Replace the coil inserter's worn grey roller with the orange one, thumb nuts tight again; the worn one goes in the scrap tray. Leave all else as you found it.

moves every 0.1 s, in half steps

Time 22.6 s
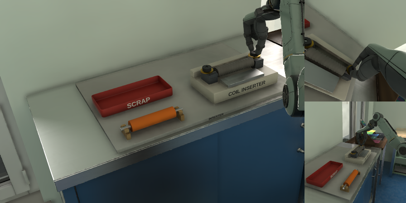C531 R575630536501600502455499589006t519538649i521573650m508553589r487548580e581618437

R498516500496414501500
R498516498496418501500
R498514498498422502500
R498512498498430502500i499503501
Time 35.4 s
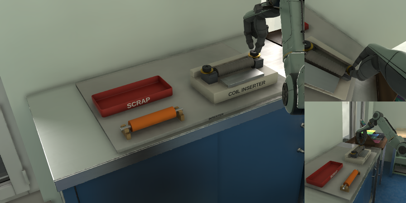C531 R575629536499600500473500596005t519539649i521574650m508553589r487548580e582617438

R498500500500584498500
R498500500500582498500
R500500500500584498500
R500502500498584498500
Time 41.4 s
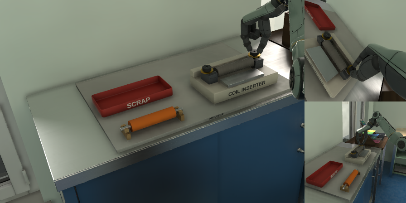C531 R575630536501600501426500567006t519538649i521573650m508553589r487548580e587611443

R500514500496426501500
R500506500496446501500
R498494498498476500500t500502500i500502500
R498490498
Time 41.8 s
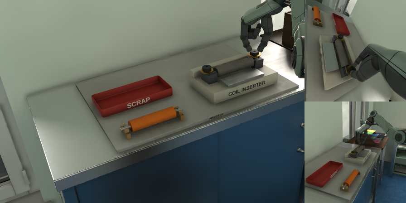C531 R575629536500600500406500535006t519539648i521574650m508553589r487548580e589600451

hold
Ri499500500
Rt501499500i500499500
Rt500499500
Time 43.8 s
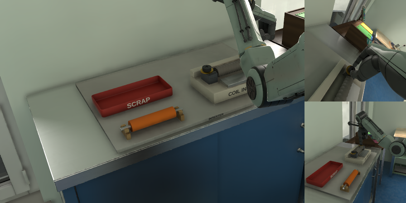C531 R575628536499600501588500548006t519538648i521574650m508553589r487548580e562612442

R500516500498538500500
R500520498498498498500
R500516498498456500500
R498516498498428500500
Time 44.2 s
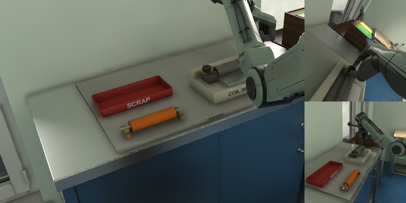C531 R575630536500600501585499552006t519538648i521573650m508553589r487548580e561612442

R498516500498418500500
R498516500496414499500t500501500i500502501
R498516500496412499500
R498516500498414502500
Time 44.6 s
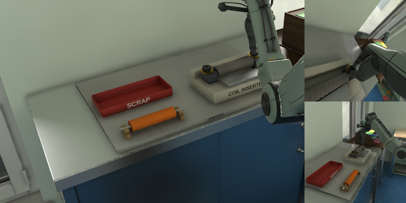C531 R575630536501600501537499593006t519539649i521573650m508553589r487548580e569620435

R498516500498414502500
R498516500496414501500
R498516500496414501500
R498516500498414502500i499502501
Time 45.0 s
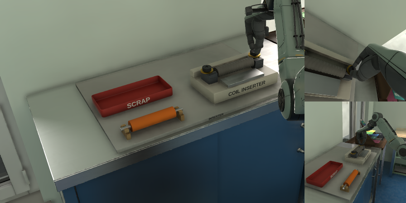C531 R575629536501600501473499596006t519539649i521573650m508553589r487548580e579620436

R498516500498414502500
R498516500496414501500
R498516498496416499500i499503501
R498516498498418500500
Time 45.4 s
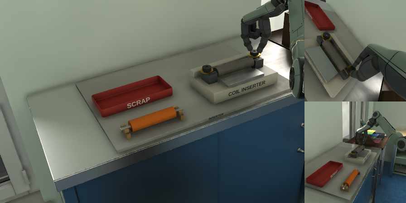C531 R575629536501600501421500562005t519538649i521572650m508553589r487548580e587610443

R498516498498426502500i499504501
R498506498496452501500t501501500
R498494498
R496492497i499504501
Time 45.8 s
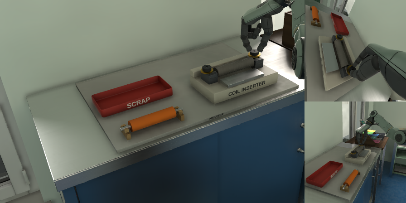C531 R575629536500600500407500538006t520539649i521574651m508553589r487548580e589601450

R498494500500498500500
Ri500499499
Ri500498499
hold
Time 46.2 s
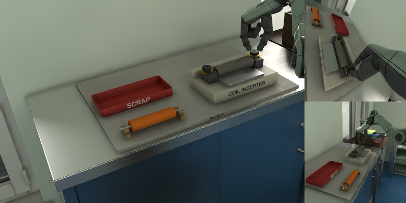C531 R575628536500600500407500537006t520539649i521574650m508553589r487548580e589600451

Ri500499500
R500498500500514500500t500496500i500503500
R500498500500542500500t499493500i499507500
R502500500500562500500t500490500i499510500
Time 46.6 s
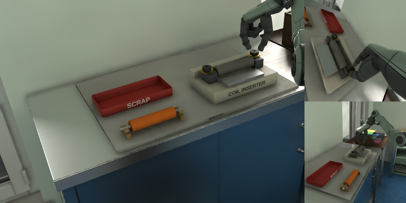C531 R575628536500600499417500556012t519535649i521578650m508553589r487548580e589604448

R500502498502568500500i499507500
R498500500502570500500
R500500500500570500500t500498500
R500500500500570498500
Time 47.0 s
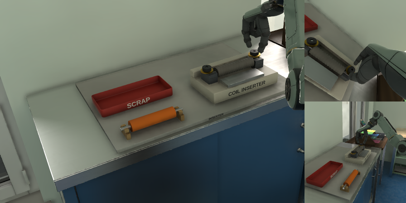C531 R575628536499600500458500591020t520529649i520583650m508553589r487548580e584615439

R500502500500570498500
R498502500500570500500
R498500500500570500500
R500506500498558498500
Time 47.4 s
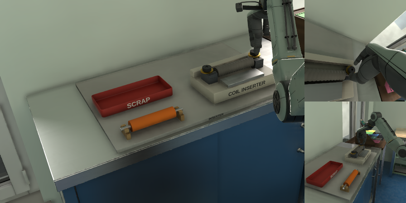C531 R575628536499600501510499599021t520529649i520583650m508553589r487548580e576620435

R500520500498528498500
R500526500
hold
R500504500500500500500
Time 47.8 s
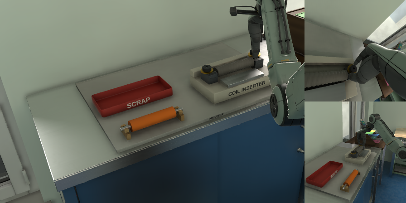C531 R575632536500600500517500599021t520529649i520583650m508553589r487548580e574622434

R498500500
hold
hold
R500500500500498500500t500502500i500498500
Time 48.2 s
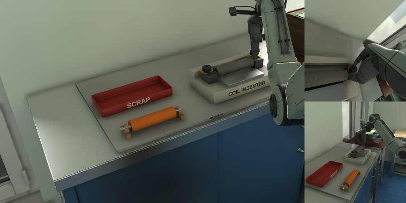C531 R575632536500600500517500599021t520529649i520583650m508553589r487548580e574622434

R500500500500496500500t500505500i500495500
R500500500500496500500t500505500i500495500
R500500500500496500500t500505500i501494500
R500500498500496500500t500504500i500499500
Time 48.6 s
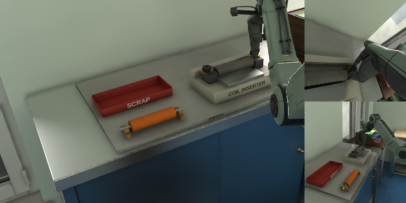C531 R575632536500600500514500599014t520533649i520580651m508553589r487548580e574622434

R500500498500496500500t500503499i501495499
R500500500500494500500t500508498i501490497m500500497r500500497
R500500500500490500500t500513496i502483495m500500496r500500496
R500500500500468500500t501514496
